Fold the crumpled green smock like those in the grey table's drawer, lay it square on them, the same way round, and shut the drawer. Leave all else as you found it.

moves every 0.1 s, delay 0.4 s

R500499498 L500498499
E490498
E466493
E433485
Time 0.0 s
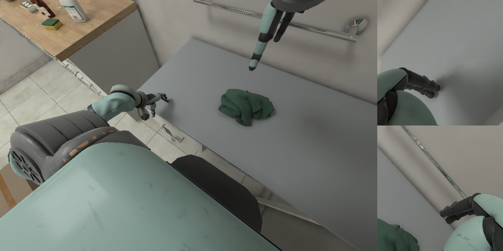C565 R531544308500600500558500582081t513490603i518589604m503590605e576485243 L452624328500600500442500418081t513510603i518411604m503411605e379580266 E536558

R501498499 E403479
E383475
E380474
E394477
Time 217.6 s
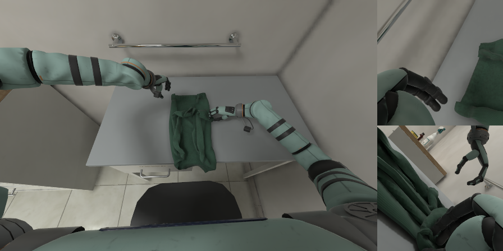C559 R529630335454588512415453523015t513524604i518553605m504550606e604599263 L471605353504600508455509411036t513485604i518436605m504436605e400535292 E497552

Rt500505500i500493499m500494500
Rt500506500i500494499
Rt500507499i500494498
Rt500510497i499494498m500495497
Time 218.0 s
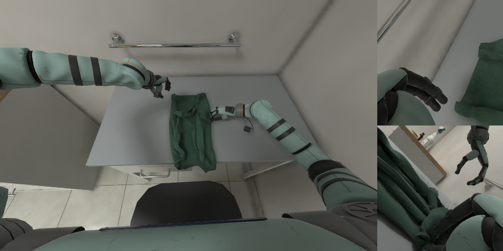C559 R529630335454588512415453523004t513528605i518546606m504543606e604599263 L471605353504600508455509411036t513485604i518436605m504436605e400535292 E497552

Rt502522492i498488495m500491495
Rt503532485i498483491m501488493
Rt504533484i497482490m502490494
Ri496485491
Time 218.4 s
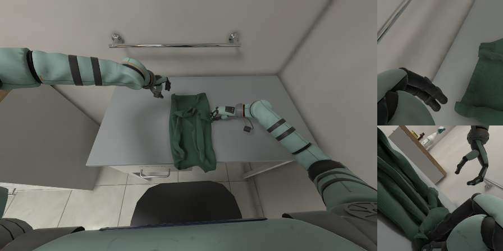C559 R529630335454588512415453523000t513529606i518542605m504541607e604599263 L471605353504600508455509411036t513485604i518436605m504436605e400535292 E497552

Rt504523487
Ri498486492
Rt504522488
R499493499500501499500
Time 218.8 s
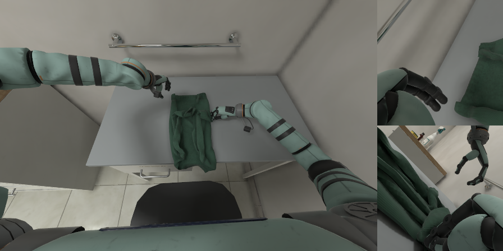C559 R529630335454588512415453523000t512539603i518536603m503538606e604599263 L471605353504600508455509411036t513485604i518436605m504436605e400535292 E497552

R499485501499503497500
R498481502499505496500
R497480502499506495500
R498479501498505495500
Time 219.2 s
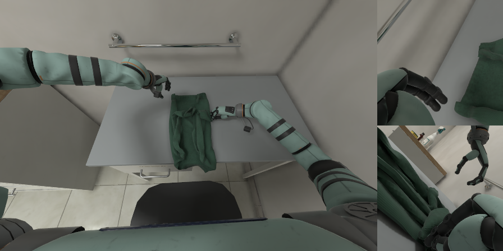C559 R529630335455588512415453523000t512541602i518537604m502540606e604599263 L471605353504600508455509411036t513485604i518436605m504436605e400535292 E497552

R498479501498505496500
R495482503498507496500
R492487505498509496500
R491489506498510497500
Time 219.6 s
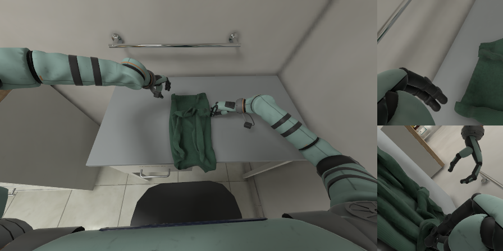C559 R528622336462591514414459530000t511542602i517537604m502541607e608594265 L471605353504600508455509411036t513485604i518436605m504436605e400535292 E497552

R491490506498511497500
R491490505498511496500
R490490505497511496500t505519489
R490490506497512497500
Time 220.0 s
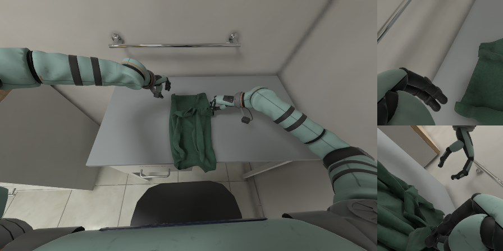C559 R526616338469594514416466542000t511542602i517536603m502541607e610588270 L471605353504600508455509411036t513485604i518436605m504436605e400535292 E497552

R490490506497512497500
R491490506497511496500
R491489506498511496500
R491489506498512496500
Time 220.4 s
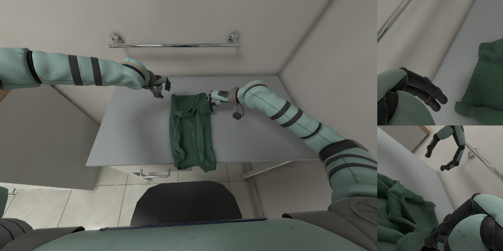C559 R523612341477596515423473557000t511542602i517536603m502541607e607586275 L471605353504600508455509411036t513485604i518436605m504436605e400535292 E497552

R490490506498511497500
R493492504498508498500
hold
R500498499500501499500
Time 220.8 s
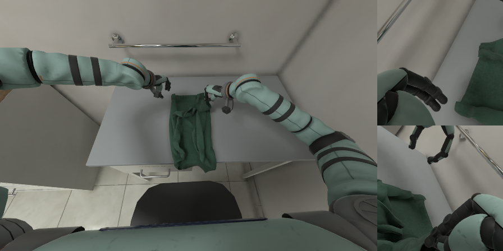C559 R519608344485598515433479571000t511543602i517536603m502541607e602586281 L471605353504600508455509411036t513485604i518436605m504436605e400535292 E497552

hold
hold
hold
hold
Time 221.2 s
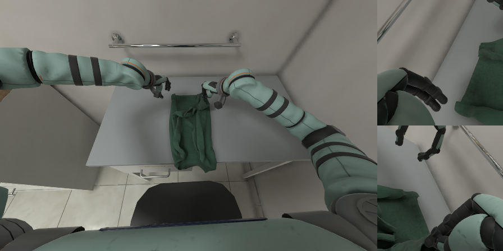C559 R517606346489599513439483578000t511543602i517536603m502541607e598585285 L471605353504600508455509411036t513485604i518436605m504436605e400534292 E497552

hold
R498499505499505500500
R496499512498510499500
R495498514498511499500
R496498515498511499500
R496498514498511498500
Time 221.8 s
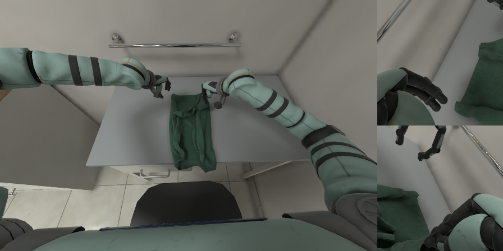C559 R517606346490599513440483578000t511543602i517536603m502541607e597585285 L471605353504600508455509411036t513485604i518436605m504436605e400535292 E497552

R496498514498511498500
R496498514498512499500
R496499514498511499500
R497503513497507499500
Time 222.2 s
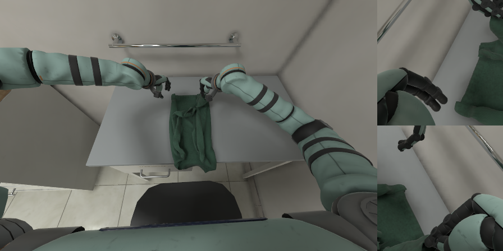C559 R515606353494599511454487588000t511543602i517536603m502541607e591584290 L471605353504600508455509411036t513485604i518436605m504436605e400535292 E497552

R498507511496504498500
R499509511496503498500
R498509511496502499500
R498509511496502499500
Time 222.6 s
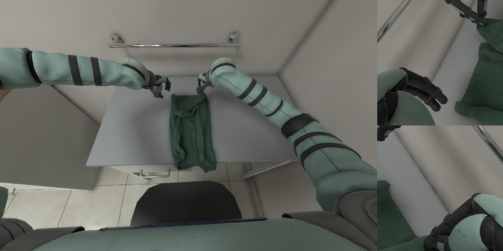C559 R513607360497600508469492595000t511543602i517536603m502542607e584583294 L471605352504600508455509411036t513485604i518436605m504436605e400535292 E497552

R498510510497502499500
R499509510497502499500
R499509511496502499500
R498509511496502499500
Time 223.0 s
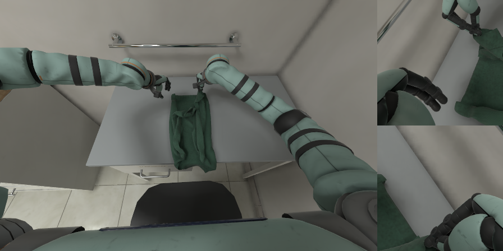C559 R513611365500600500473499596000t511543602i517536603m502542607e578582297 L471605352504600508455509411036t513485604i518436605m504436605e400534292 E497552

R498508510497502499500
R500505505498502499500
R500500501
hold
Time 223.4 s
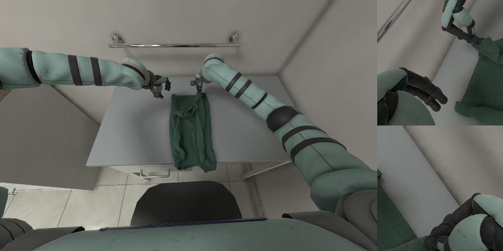C559 R512617370501600494476506597000t511543602i517536603m502542607e572581299 L471605352504600508455509411036t513485604i518436605m504436605e400534292 E497552

hold
hold
hold
hold
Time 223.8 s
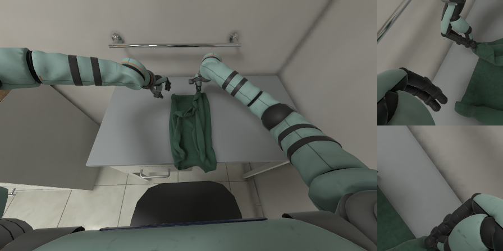C559 R512619373502600491478509597000t511543602i517536603m502542607e568580301 L471605352504600508455509411036t513485604i518436605m504436605e400534292 E497552

hold
R500503500
R500507501499500500500
R499508501498500500500
R499508502
R499509502499500500500
R500509501498500499500
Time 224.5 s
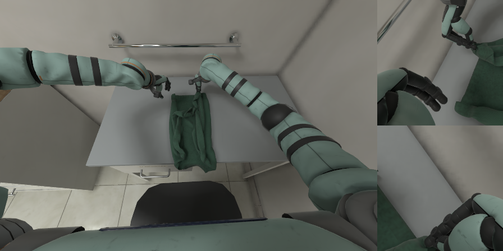C559 R512620373502600491478509597000t511543602i517536603m502542607e568580301 L471605352504600508455509411036t513485604i518436605m504436605e400534292 E497552

R500508501
R499507501499500500500
R500504500
hold
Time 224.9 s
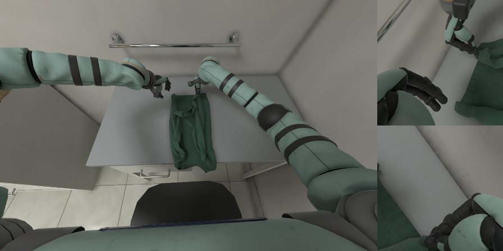C559 R511625374502599488478512597000t511543602i517536603m502542607e565581301 L471605352504600508455509411036t513485604i518436605m504436605e400534292 E497552

hold
hold
R500498500t504515492i498489494m502489493
Rt503501498i500501499m501501498
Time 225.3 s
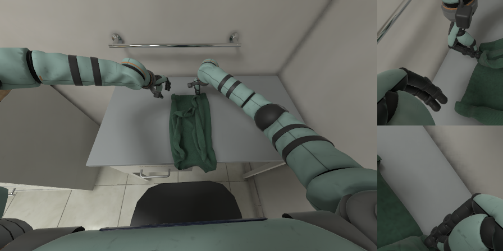C559 R511628375503599487478514597000t511543602i517536603m502542607e563581301 L471605352504600508455509411036t513485604i518436605m504436605e400534292 E497552

Rt501484503i501515502m501510499
Rt501481503i500519501m499512498
Rt502474504i500518502m500513499
Rt503478503i500513502m500510498
Rt501491501m500504499
